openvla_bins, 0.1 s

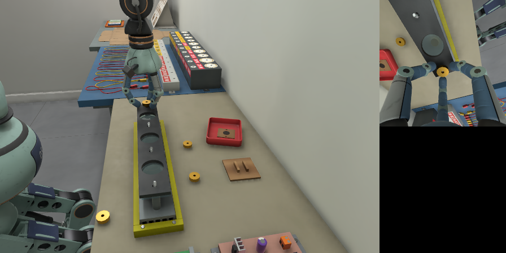R -119 -70 704, -1 85 52, -74 -36 57, 32, tips 0 -24 146, 21 12 146, -21 12 146. Base. Camera 414, 1 -85 -52

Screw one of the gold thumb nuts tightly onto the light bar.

128 128 128 129 95 108 44 128 128 128 128 128 128 128 128 128 128 128 128
